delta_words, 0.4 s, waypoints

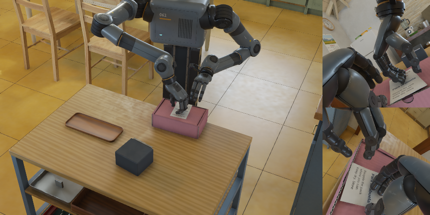R 95 1185 1579, -12 99 10, 80 16 -58, 25, tips 17 26 124, 25 67 124, 6 67 124, -14 68 121. L 174 1162 1617, -28 76 -58, 18 64 75, 22, tips 17 -27 123, 25 -66 125, 6 -66 125, -14 -66 121. Base. Camera 1278, 1 60 80, 100 -2 0

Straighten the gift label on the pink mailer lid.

R left 1 down 3 away 1 tipaway 1 ccw 1 open 2t500500500i500503501m500501500r500500500 L right 23 down 12 near 9 cw 2 tipright 8 open 1t500500500i500500500m500500500r500501500 B500500500
